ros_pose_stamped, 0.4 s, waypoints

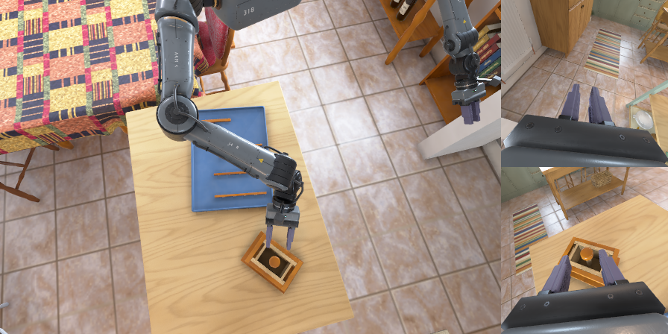R 713 -298 203, 67 -44 -60, -55 -83 0, 52. L 662 561 155, 85 -6 -53, -6 -100 0, 20. Base. Camera 705 -388 1079, -27 14 -95, 46 89 0
right_pose: {position: {x: 0.7131, y: -0.2979, z: 0.2028}, orientation: {x: 0.856, y: -0.259, z: 0.429, w: 0.129}}
right_gripper: {position: 0.0516}
left_pose: {position: {x: 0.6620, y: 0.5610, z: 0.1550}, orientation: {x: 0.873, y: -0.027, z: 0.487, w: 0.017}}
left_gripper: {position: 0.0203}
base: {forward: 0.0000, left: 0.0000, turn_left: 0.000}

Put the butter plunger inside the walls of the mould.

right_pose: {position: {x: 0.6969, y: -0.2867, z: 0.2163}, orientation: {x: 0.856, y: -0.261, z: 0.427, w: 0.131}}
left_pose: {position: {x: 0.6622, y: 0.5611, z: 0.1551}, orientation: {x: 0.873, y: -0.027, z: 0.487, w: 0.017}}
